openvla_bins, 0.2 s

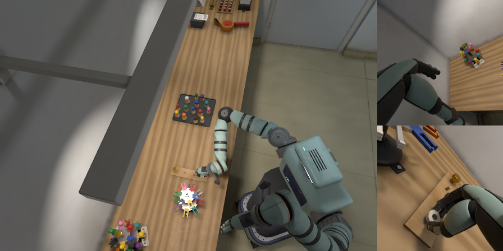R 82 304 1511, 5 49 87, -97 -17 15, 18, tips 12 23 104, 18 54 106, 4 52 105. L 157 317 798, 6 49 87, 95 -29 10, 81, tips 13 10 103, 18 -89 104, 3 -90 105. Base. Camera 1498, -6 -49 -87

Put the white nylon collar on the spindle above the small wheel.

125 116 101 128 128 128 10 128 128 128 128 128 128 128 128 128 128 128 128 128 128 128 255 128 128 128 128 128 128 128 128 128 128 128 128
